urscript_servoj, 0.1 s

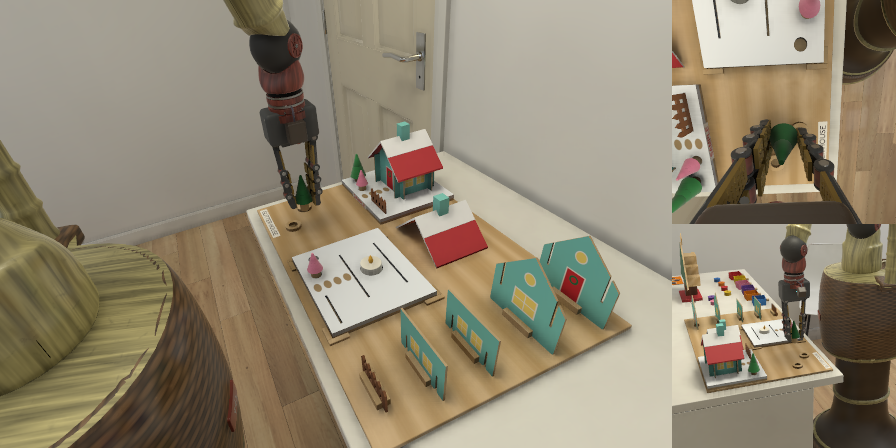R joints -49 14 34 104 1 27 125, 344 369 90, 0 1 -100, -98 -22 0, 32. Torso joints 249. Camera 338 -312 475, 8 82 -57, 98 -17 -11
servoj([-0.8597, 0.2420, 0.5965, 1.8167, 0.0232, 0.4762, 2.1863])
rq_move(192)
set_torso([0.249])

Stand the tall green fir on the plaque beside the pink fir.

servoj([-0.7903, 0.1787, 0.6263, 1.9004, 0.0113, 0.4327, 2.1274])
rq_move(201)
